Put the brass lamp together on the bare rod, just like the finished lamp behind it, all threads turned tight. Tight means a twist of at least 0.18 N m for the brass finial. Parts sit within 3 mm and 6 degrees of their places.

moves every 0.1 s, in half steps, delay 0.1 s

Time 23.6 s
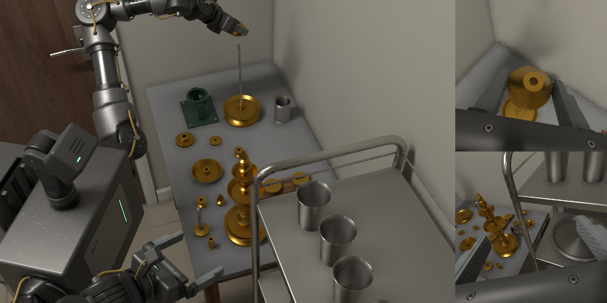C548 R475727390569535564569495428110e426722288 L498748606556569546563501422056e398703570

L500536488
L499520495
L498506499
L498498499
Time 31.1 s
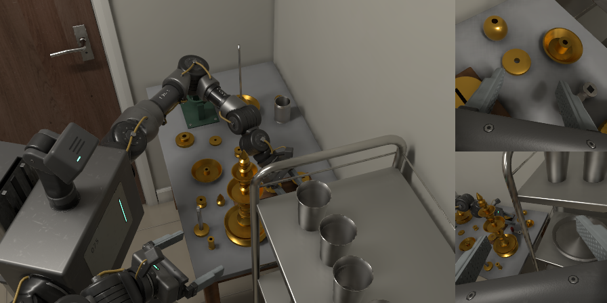C548 R475727390569535564569495428110e426722288 L540828500559568456441500419067e459767577

L553496501502500501500e534506483
L544510500
L528510500
hold
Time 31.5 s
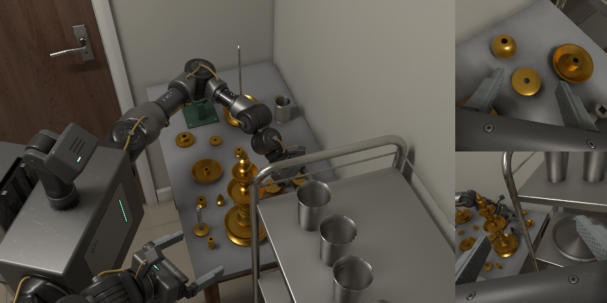C548 R475727390569535564569495428110e426722288 L549828500559568457441500420067e464769574

hold
hold
hold
hold
hold
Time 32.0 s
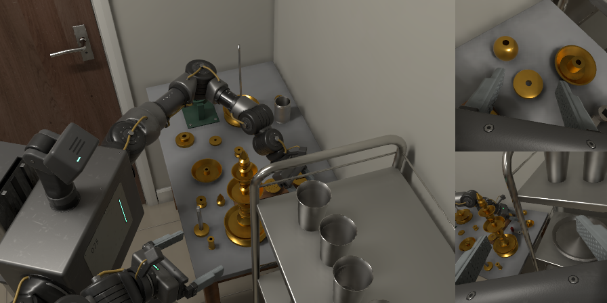C548 R475727390569535564569495428110e426722288 L549829500559568457441500419067e464769574

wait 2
L506518497
L511534493
L512538491
L511526493
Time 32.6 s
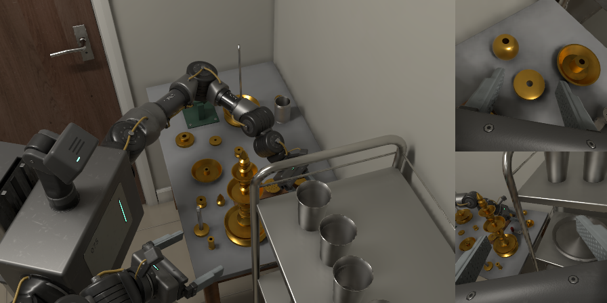C548 R475727390569535564569495428110e426722288 L550834499559568457441500419067e466772572

L506514497
L501506498
L500500500
L500500500500500500460
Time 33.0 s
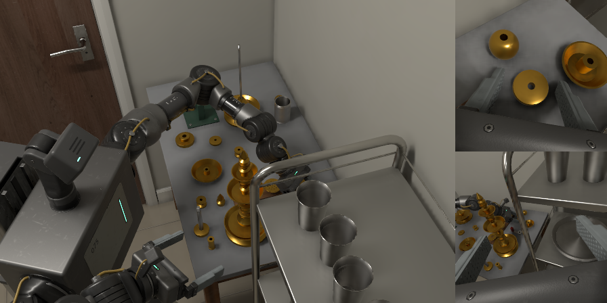C548 R475727390569535564569495428110e426722288 L551836498559568457441500419067e467773571

L500498500500500500460
L500498500500500500460
L500498500500500500460
L500500500500500500460
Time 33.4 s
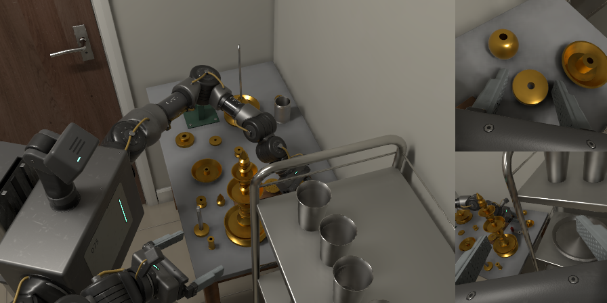C548 R475727390569535564569495428110e426722288 L551836498559568457441500419044e467773571

L500500500500500500490
L500500500500500500490
L500500500500500500490
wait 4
L499472502
L497444505500498500500
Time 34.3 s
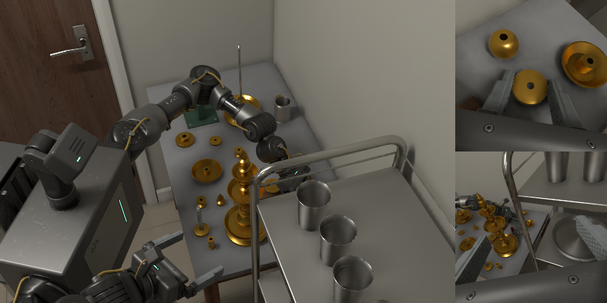C548 R475727390569535564569495428110e426722288 L551834498559568457441500419044e467772571

L488416521500494500500
L475406539500492500500
L465404556500488500500
L459414566500486500500
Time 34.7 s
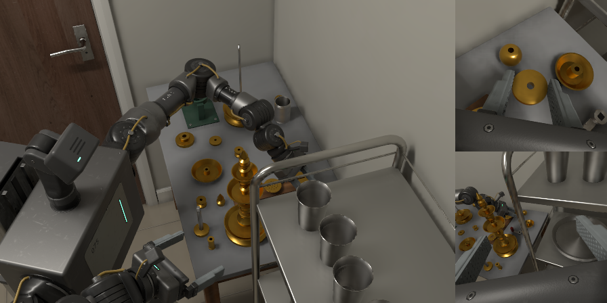C548 R475727390569535564569495428110e426722288 L548819504561568459444500417044e460764577

L454420573500484500500
L454420577500482500500
L451422578500480500500
L450424580500480500500
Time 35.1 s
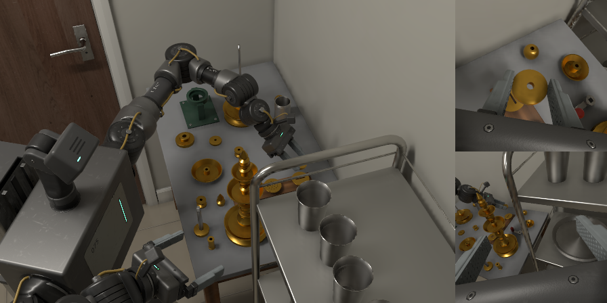C548 R475727390569535564569495428110e426722288 L539803518565568467455500411044e446754583

L452422581500480500500
L454422582500480500500
L455424580500478500500
L455424580500478500500e439482506
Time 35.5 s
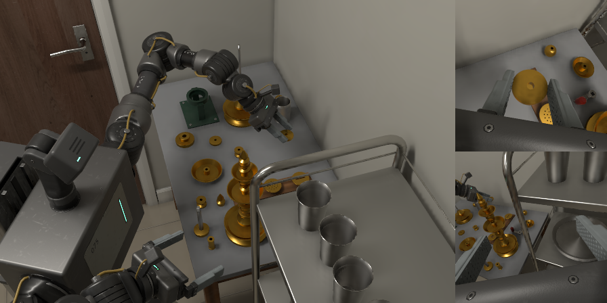C548 R475727390569535564569495428110e426722288 L530788535569568476468500405044e430747586

L458422580500478500500
L458420582500478500500
L458422582500476500500e452476499
L457422584500474500500e443454494
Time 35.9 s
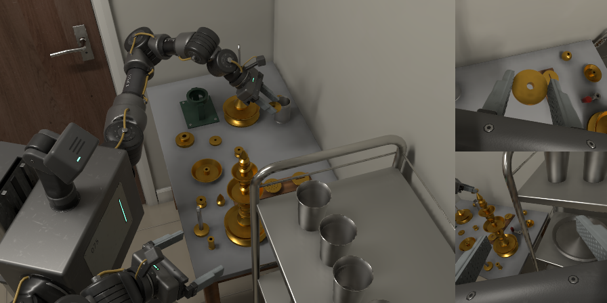C548 R475727390569535564569495428110e426722288 L522773551572568487482500402044e420744587

L457422584500474500500e432426485
L457422584500474500500e433420479
L458424587500472500500e442430477
L459430589500470500500e445430472
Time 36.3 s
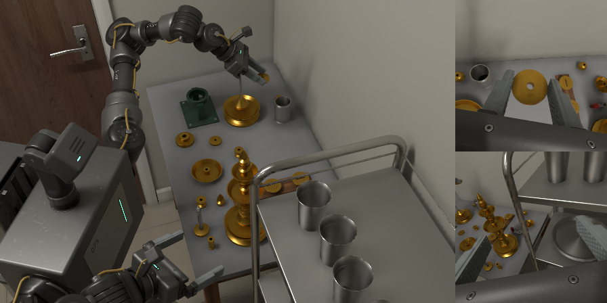C548 R475727390569535564569495428110e426722288 L512756570573568502503500400044e407730584

L456438597500468500500e447438471
L454450601501466498500
L453472607501466498500
L457496605502466501500
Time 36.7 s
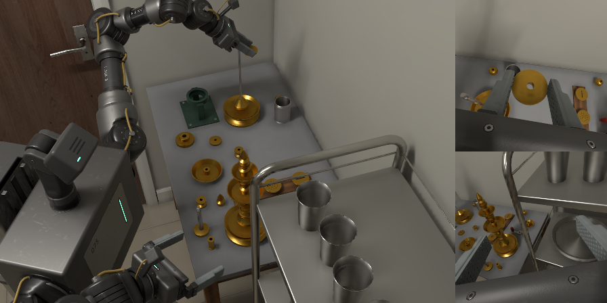C548 R475727390569535564569495428110e426722288 L504746590571568518525500403044e398721579

L465520586502472501500
L475536557500480500500
L487540530
L496536511500496500500
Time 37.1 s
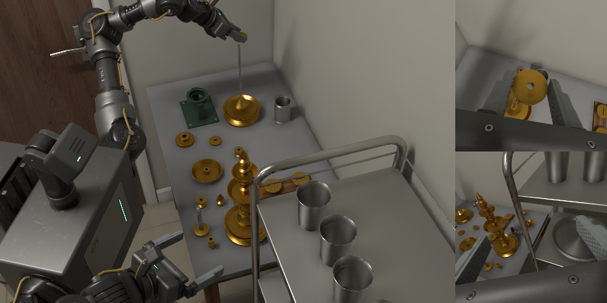C548 R475727390569535564569495428110e426722288 L499750603568568528538499408044e394724579

L499522502
hold
L499500497
hold
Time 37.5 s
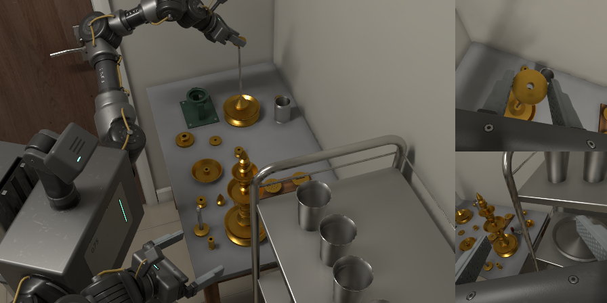C548 R475727390569535564569495428110e426722288 L499754604567568528539500408044e394725580

hold
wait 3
L498500499
L498504499
L498508499
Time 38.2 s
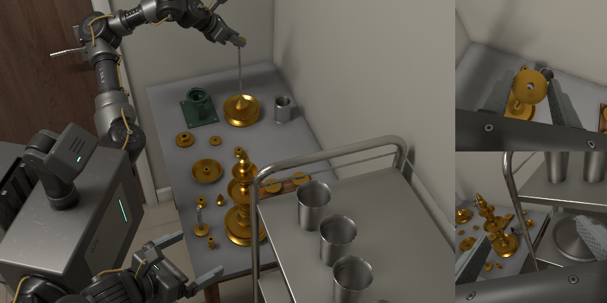C548 R475727390569535564569495428110e426722288 L498755603567568528539500408044e394726580

L500510500
L500510500
L500510500
L500510500
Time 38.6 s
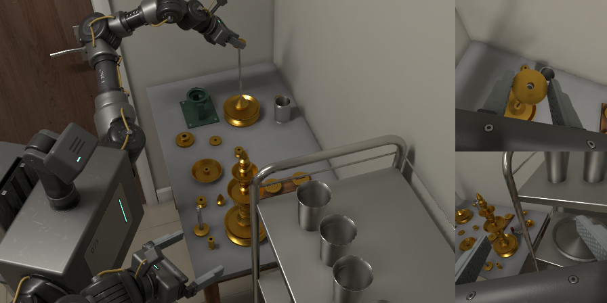C548 R475727390569535564569495428110e426722288 L498757604567568528539500408044e394727580

hold
hold
hold
L498526499
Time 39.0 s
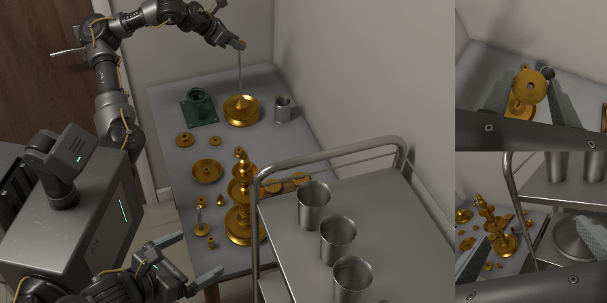C548 R475727390569535564569495428110e426722288 L498758603567568528539500408044e393727580

L498556499
L500584500
L500596500
L500602500
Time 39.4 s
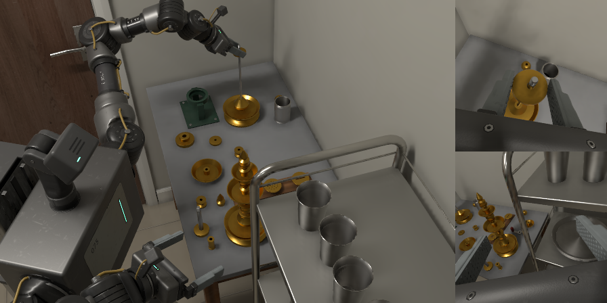C548 R475727390569535564569495428110e426722288 L498772603567568528539500408044e391735582

L500604500
L498604499
L498604499e492546505
L498600499e497548505
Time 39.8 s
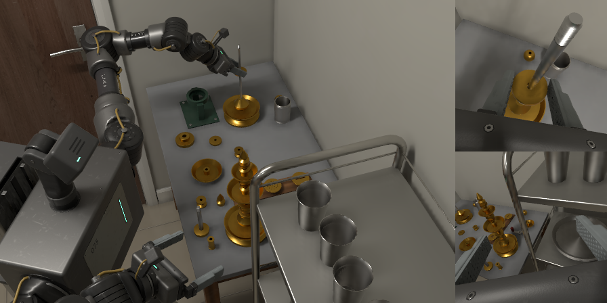C548 R475727390569535564569495428110e426722288 L498793604567568528539500408044e390743583

L498592499
L498578499
L498564499
L498548499
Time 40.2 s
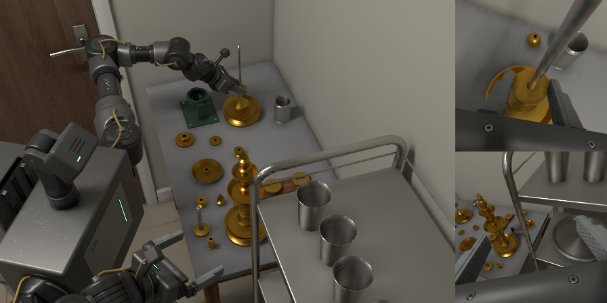C548 R475727390569535564569495428110e426722288 L498810604567568528539500408044e390750584

L498534499500500500521
L500518500
L500506500
hold
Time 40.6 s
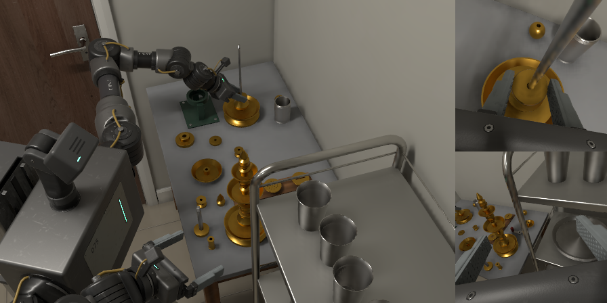C548 R475727390569535564569495428110e426722288 L498815604567568528539500408055e391752584

hold
hold
L500500500
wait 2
L479478492
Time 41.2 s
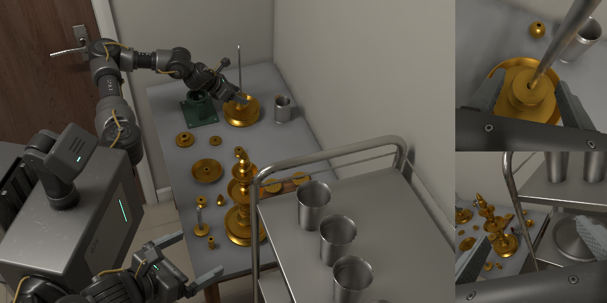C548 R475727390569535564569495428110e426722288 L498815604567568528539500408065e390752584

L459456487500502500500e452488483
L448442497500508500500
L454442519500518500500
L468452551500528500500
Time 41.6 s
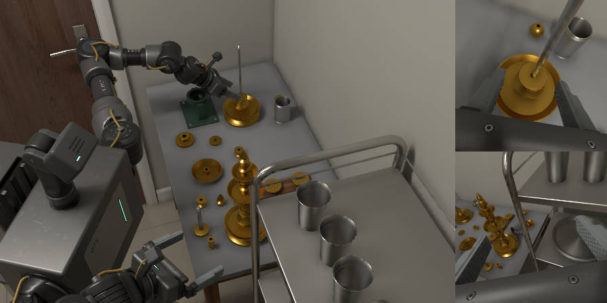C548 R475727390569535564569495428110e426722288 L489804605569568523532500405065e381748580

L484462574500534500492
L500468586501536498500
L514470590501538498500
L533472585500536500500
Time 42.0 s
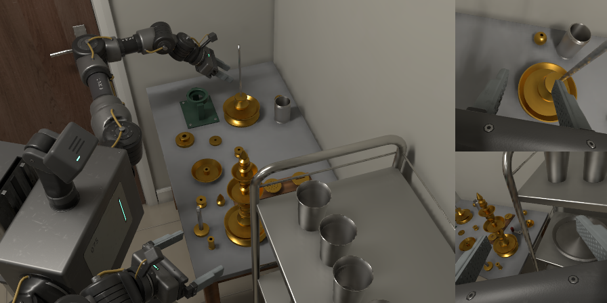C548 R475727390569535564569495428110e426722288 L489798620573568507510500400057e384744581

L555472576500530500500
L579476558500522500500
L596484538501516498500
L604500513501512498500
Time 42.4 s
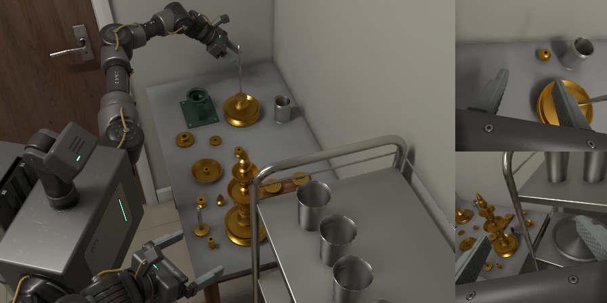C548 R475727390569535564569495428110e426722288 L506793632573567493491500400057e409740586

L604518494501512498500
L593540476501514498500
L579562465501518498500
L558576460501522498500
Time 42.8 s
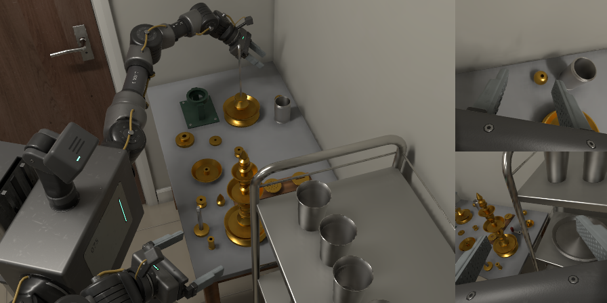C548 R475727390569535564569495428110e426722288 L522800628573567486481500402057e428745586

L543584458498524499500
L530584462498522499500
L521580468500516500500
L511566481500510500500
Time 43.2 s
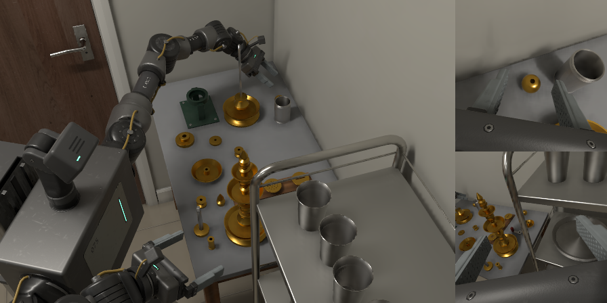C548 R475727390569535564569495428110e426722288 L529817620570567475467500406057e437753585

L505552487500506500500
L500530496
hold
hold
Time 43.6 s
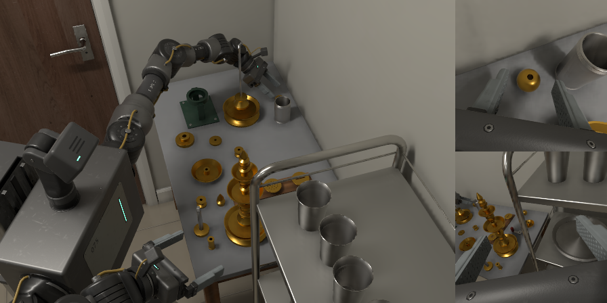C548 R475727390569535564569495428110e426722288 L529824618570567473465500406057e439756585

hold
hold
hold
L509516496
L517532494
